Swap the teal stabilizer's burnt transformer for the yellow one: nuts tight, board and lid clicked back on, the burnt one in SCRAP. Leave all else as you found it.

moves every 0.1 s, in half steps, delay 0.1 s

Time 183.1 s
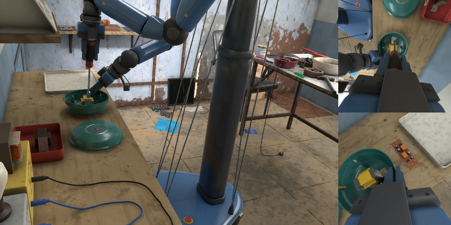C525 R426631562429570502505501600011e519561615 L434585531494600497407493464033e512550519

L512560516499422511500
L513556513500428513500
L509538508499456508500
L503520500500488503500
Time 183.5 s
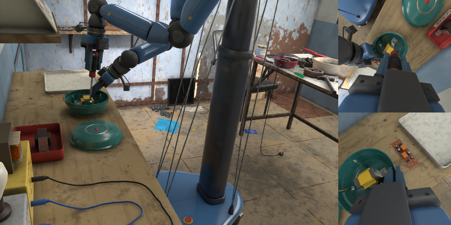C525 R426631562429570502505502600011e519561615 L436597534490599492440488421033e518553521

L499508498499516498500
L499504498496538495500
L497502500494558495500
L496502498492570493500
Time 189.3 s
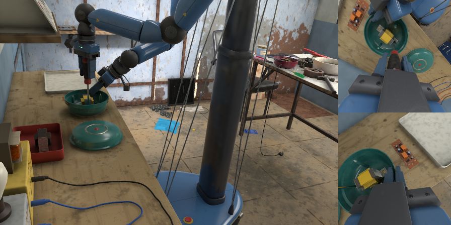C525 R426631562429570502505502600011e519561615 L431602530500600500585500448040e510549518

L500500500500384500500
L500500500500382500500
L500500500500382500500
L500500500500384500500
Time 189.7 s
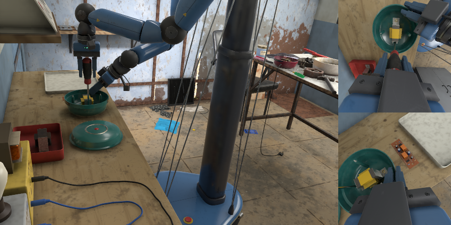C525 R426631562429570502505502600011e519561615 L431602530500600500594500535040e510549518

L500500500500384500500
L500500500500384500500
L500500500500382500500
L500500500500382500500
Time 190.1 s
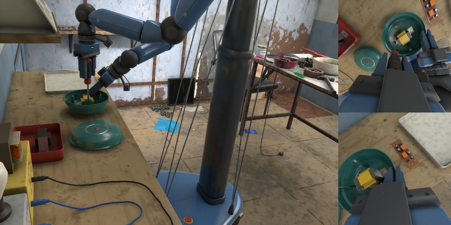C525 R426631562429570502505502600011e519561615 L431602530499600500532500595040e511549518

L500500500500384500500
L500498500500384500500
L500498500500384500500
L500500500500384500500
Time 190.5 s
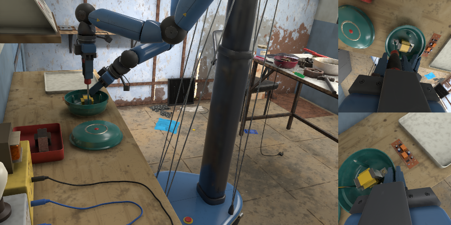C525 R426631562429570502505502600011e519561615 L431602530500600499446500584040e510549518

L500500500500382500500
L500500500500382500500
L500500500500384500500
L500500500500384500500
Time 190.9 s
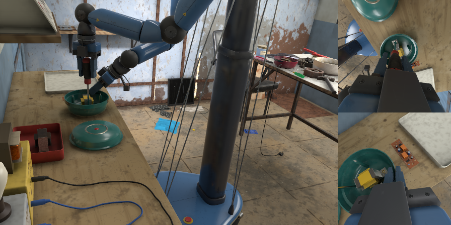C525 R426631562429570502505502600011e519561615 L431602530500600500401500510040e510549518

L500500500501384502500
L500500500500384500500
L500500500500382500500
L498498501500390500460
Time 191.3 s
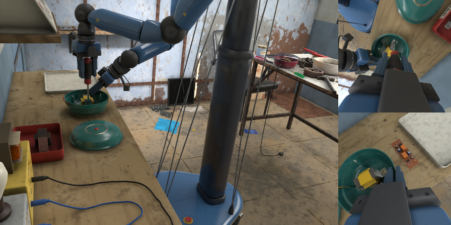C525 R426631562429570502505502600011e519561615 L431602530501600500430500429040e510549518

L500500500500432500500
hold
hold
L500500500500500500500
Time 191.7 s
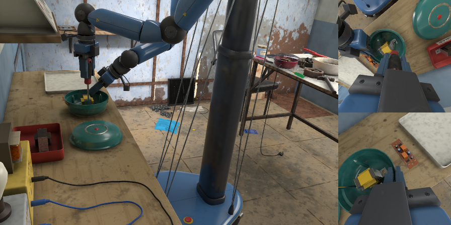C525 R426631562429570502505502600011e519561615 L431602530500600500464500407032e510549518

hold
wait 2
L500500500500550500500
L500500500500600500500
L500500500500616500500
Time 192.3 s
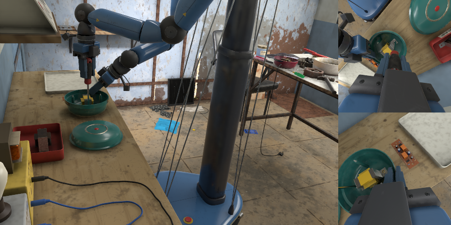C525 R426631562429570502505502600011e519561615 L431602530500600500441500419032e510549518

L500500500500616500500
L500500500500616500500
L500500500500616500500
L500500500500618500500
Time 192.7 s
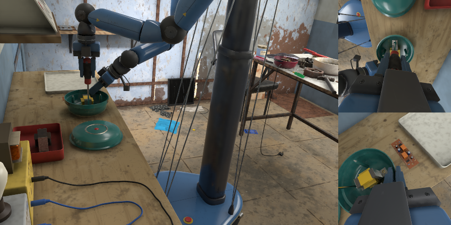C525 R426631562429570502505502600011e519561615 L431602530500600500400500495032e510549518

L500500500502618499500
L500500500502616499500
L500500500502616499500
L500500500500618500500
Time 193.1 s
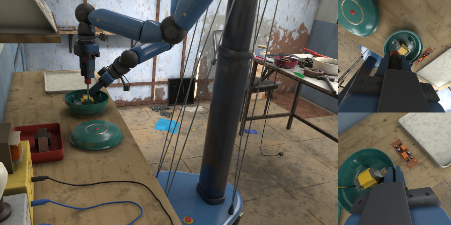C525 R426631562429570502505502600011e519561615 L431602530500600500434500575032e510549518

L500500500500618500500
L500500500500616500500
L500500500500616497500
L500500500499618498500
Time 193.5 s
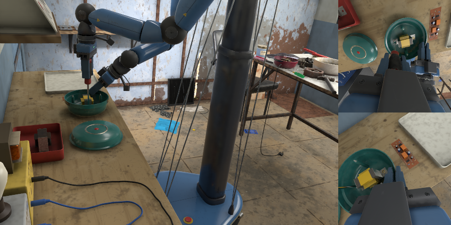C525 R426631562429570502505502600011e519561615 L431602530499600500517500599032e511549518

L501500502500618500500
L500500500500616500500
L500500500499616498500
L500500500499616498500
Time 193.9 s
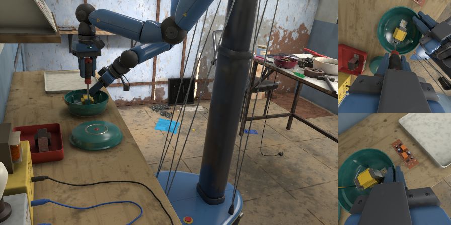C525 R426631562429570502505502600011e519561615 L431602530499600500588501548032e511549518

L502500499499618498500
L502500499500618500500
L502500499500616500500
L500500500499616498500
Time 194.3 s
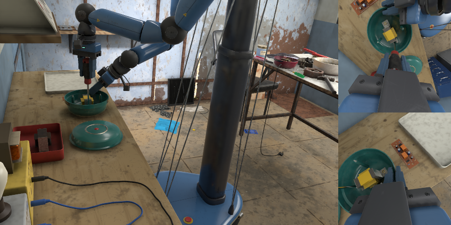C525 R426631562429570502505502600011e519561615 L431602530499600501592501461032e511549518

L500500500499616498500
L500500500499618498500
L500500500500610500510
L502500499500566500508
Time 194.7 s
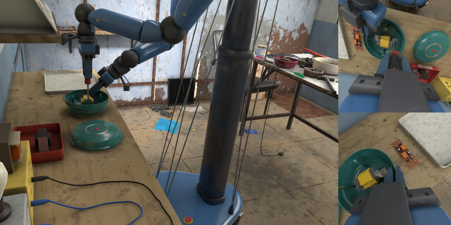C525 R426631562429570502505502600011e519561615 L431602530500600500528500404032e510549518

L500500500500522500500
hold
hold
hold
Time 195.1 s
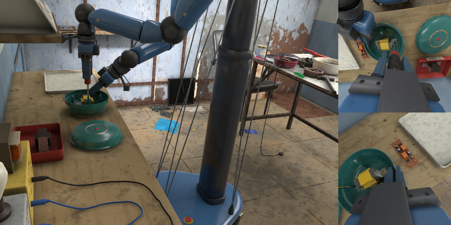C525 R426631562429570502505502600011e519561615 L431602530500600500509500400040e510549518

hold
hold
L500500500500450500500
L500500500500402500500
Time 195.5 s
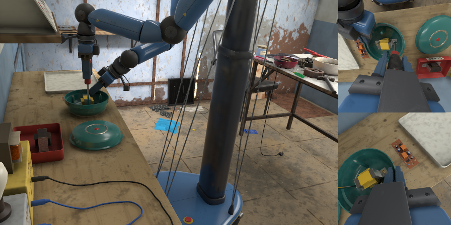C525 R426631562429570502505502600011e519561615 L431602530500600500515500401040e510549518

L500500500500386500500
L500500500500384500500
L499500498500382500500
L499498498500382500500
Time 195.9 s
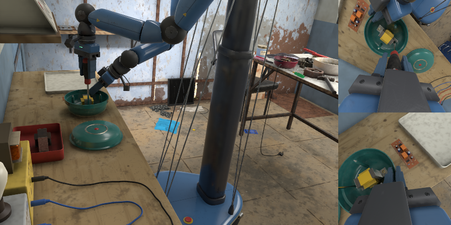C525 R426631562429570502505502600011e519561615 L431602530500600500585501448040e510549518

L500498500500384500500
L500500500500384500500
L500500500499382498500
L500500500500382500500
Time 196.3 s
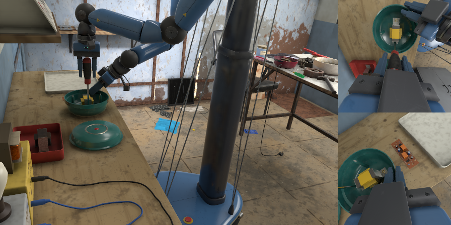C525 R426631562429570502505502600011e519561615 L431602530499600500594501534040e511549518

L500500500500384500500
L502500499500384500500
L500498500500382500500
L500500500500384500500
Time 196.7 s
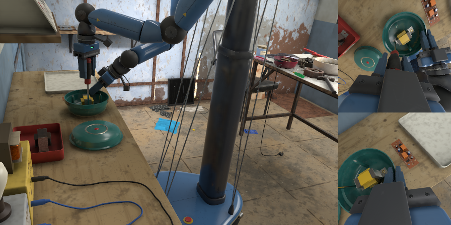C525 R426631562429570502505502600011e519561615 L431602530500600500532501595040e510549518

L500500500500384500500
L500500500500382500500
L500500500500382500500
L500500500500384500500
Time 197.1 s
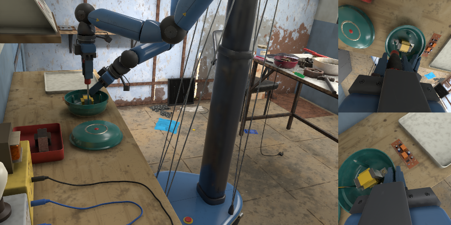C525 R426631562429570502505502600011e519561615 L431602530500600500446501584040e510549518

L500500500500384500500
L500500500500384500500
L500500500500382500500
L500500500500382500500
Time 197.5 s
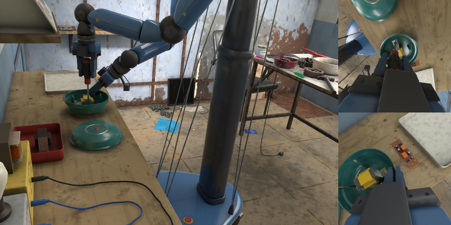C525 R426631562429570502505502600011e519561615 L431602530501600500401501510040e510549518

L500500500498384501500
L500500500498384501500
L500500500500384500500
L500498500500390500460
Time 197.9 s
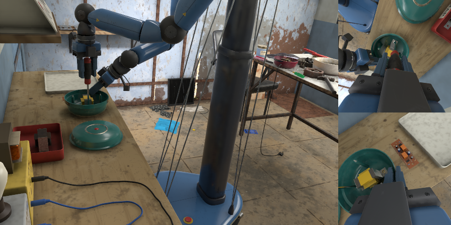C525 R426631562429570502505502600011e519561615 L431602530500600500430500429040e510549518

L500498500500432500500
L500500500
hold
L500500500500500500500
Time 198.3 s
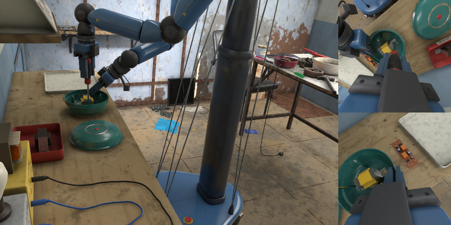C525 R426631562429570502505502600011e519561615 L431602530500600500465500407033e510549518

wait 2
L500500500500550500500
L500500500500600500500
L500500500500616500500
L500500500500616500500
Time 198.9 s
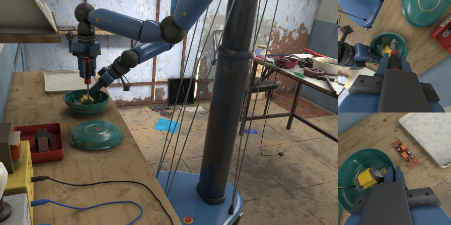C525 R426631562429570502505502600011e519561615 L431602530500600500425500434033e510549518

L500500500500616500500
L500500500502616499500
L500500500502618499500
L500500500502618499500
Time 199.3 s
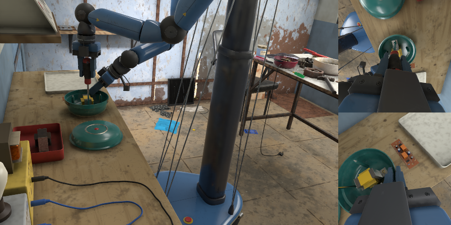C525 R426631562429570502505502600011e519561615 L431602530500600499401500517033e510549518

L500500500502616499500
L500500500502616499500
L501500502500618500500
L501500502500618500500
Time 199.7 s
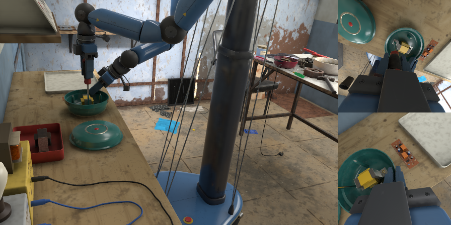C525 R426631562429570502505502600011e519561615 L431602530500600500452500588033e510549518

L500500500500616497500
L500500500500616497500
L502500499502616499500
L503500500500618500500
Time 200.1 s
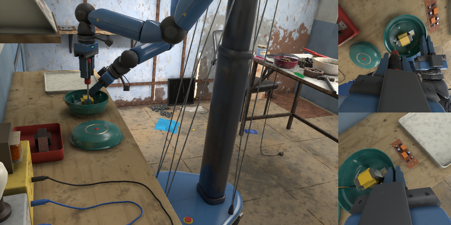C525 R426631562429570502505502600011e519561615 L431602530499600500538500592033e510549518

L501500502499618498500
L500500500499618498500
L502500499499616498500
L502500499499616498500
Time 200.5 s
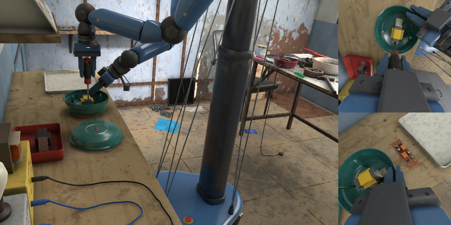C525 R426631562429570502505502600011e519561615 L431602530499600500596501527033e510549518

L500500500499616498500
L502500499499618498500
L502500499500618500500
L502500499500616500500
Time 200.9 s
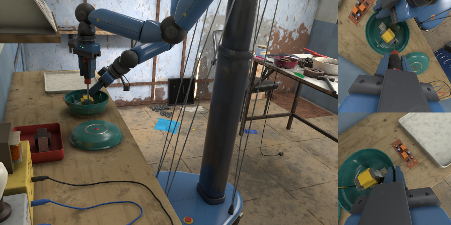C525 R426631562429570502505502600011e519561615 L431602530499600500581501442033e510549518

L500500500499616498500
L500500500499608498510
L500500500500568500507
L500500500500524500500
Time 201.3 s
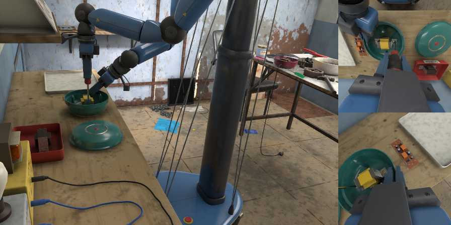C525 R426631562429570502505502600011e519561615 L431602530500600500513500401033e510549518

hold
hold
hold
hold
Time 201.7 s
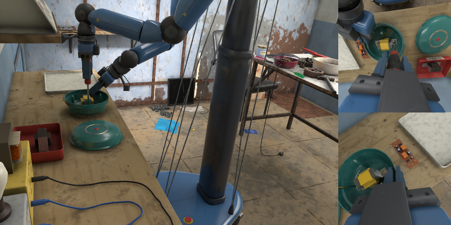C525 R426631562429570502505502600011e519561615 L431602530500600500509500400040e510549518

hold
L499500498500450500500
L499500498500400500500
L500500500500384500500
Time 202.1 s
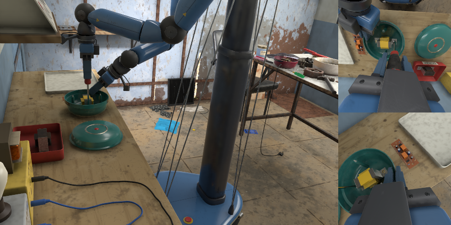C525 R426631562429570502505502600011e519561615 L431602530500600500535500406040e510549518

L500500500500384500500
L500500500500384500500
L500500500500384500500
L500500500500382500500
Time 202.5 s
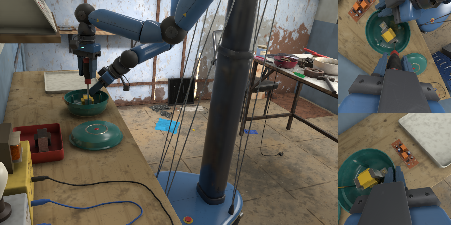C525 R426631562429570502505502600011e519561615 L431602530500600500595500468040e510549518

L500500500500382500500
L500500500500384500500
L500500500500384500500
L500498500500384500500
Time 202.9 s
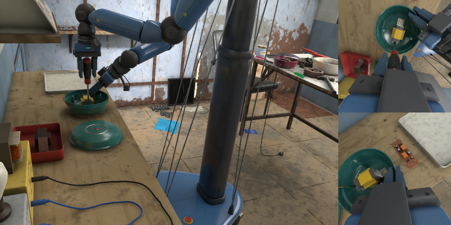C525 R426631562429570502505502600011e519561615 L431602530499600500584501554040e511549518

L500498500500384500500
L500500500500382500500
L500500500500382500500
L500500500500384500500
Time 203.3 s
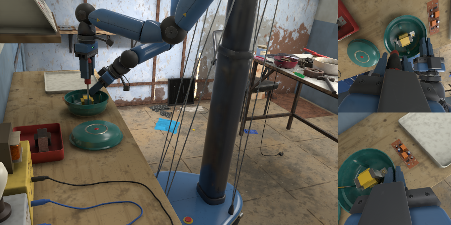C525 R426631562429570502505502600011e519561615 L431602530500600500510501600040e510549518

L500500500502384499500
L500500500500384500500
L500500500500382500500
L500500500500382500500
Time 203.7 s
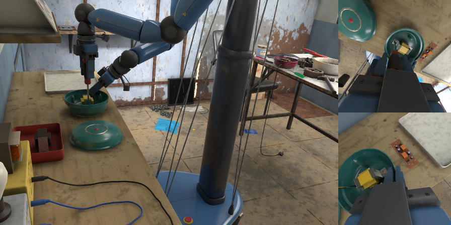C525 R426631562429570502505502600011e519561615 L431602530500600500429500570040e510549518

L500500500500384500500
L500500500500384500500
L500500500500384500500
L500498500500384500500
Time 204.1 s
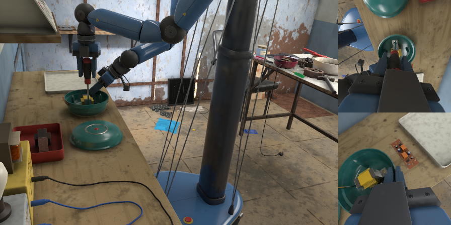C525 R426631562429570502505502600011e519561615 L431602530501600500401501488040e510549518

L500498500500382500500
L500500500500382500500
L500500500498392501460
L500500500498434501500
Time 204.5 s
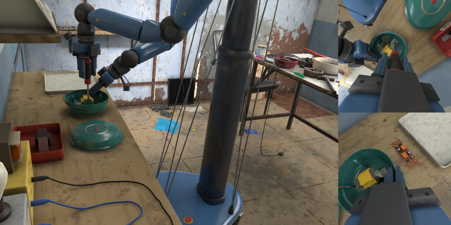C525 R426631562429570502505502600011e519561615 L431602530500600500447501415040e510549518

L500500500500478500500
hold
L500500500500500500500
hold
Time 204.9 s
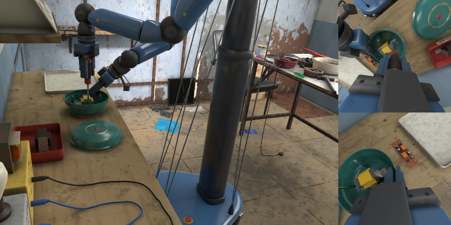C525 R426631562429570502505502600011e519561615 L431602530500600500464500407033e510549518

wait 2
L500500500500550500500
L500500500500600500500
L500500500500614500500
L500500500500616500500
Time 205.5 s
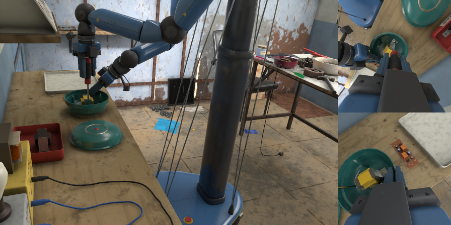C525 R426631562429570502505502600011e519561615 L431602530500600500425500434033e510549518

L500500500502616499500
L500500500502616499500
L500500500502618499500
L500500500500618500500
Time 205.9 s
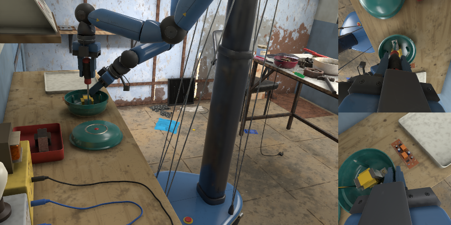C525 R426631562429570502505502600011e519561615 L431602530500600500402500517033e510549518

L500500500500616500500
L500500500502616499500
L500500500502616499500
L501500502500616500500
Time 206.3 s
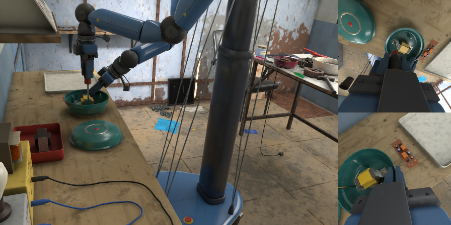C525 R426631562429570502505502600011e519561615 L431602530500600500452500588033e510549518

L501500502499618498500
L500500500499618498500
L502500499500616497500
L502500499502616499500
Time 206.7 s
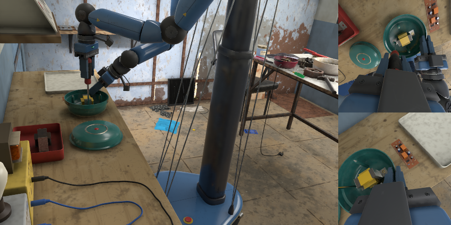C525 R426631562429570502505502600011e519561615 L431602530499600500539501592033e510549518

L502500499499618498500
L500500500499618498500
L500500500499616498500
L502500499499616498500
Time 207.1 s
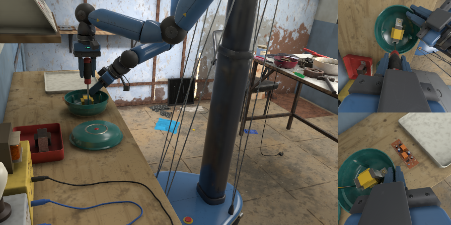C525 R426631562429570502505502600011e519561615 L431602530500600500596500527033e510549518

L502500499500618500500
L502500499500618500500
L500500500499616498500
L500500500499616498500
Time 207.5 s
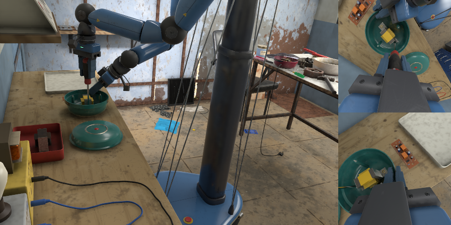C525 R426631562429570502505502600011e519561615 L431602530499600501581501442033e511549518

L500500500500618500500
L502500499500608500510
L500500500500566500507
L500500500500524500500
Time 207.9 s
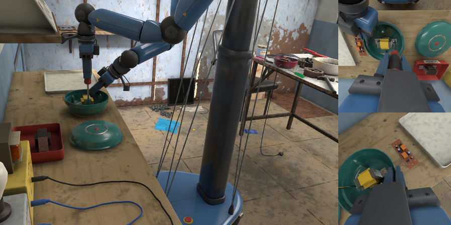C525 R426631562429570502505502600011e519561615 L431602530500600500513500401033e510549518

hold
hold
hold
hold
